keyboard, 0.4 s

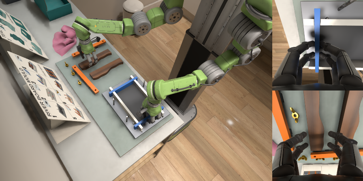R -218 909 758, 0 100 -1, 63 -1 -78, 58, tips 18 -37 147, 18 37 147, -18 37 146, -18 -37 146. L 135 902 396, 1 100 -2, -58 2 81, 10, tips 19 11 147, 18 -15 147, -18 -14 147, -18 12 146. Base. Camera 1789, 6 85 52, 100 -7 0

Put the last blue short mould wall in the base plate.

R> a2 f1 w1 L> r4 s1 z12 thumb 0 7 0 index 0 -7 0 middle 0 -6 0 ring 0 8 1
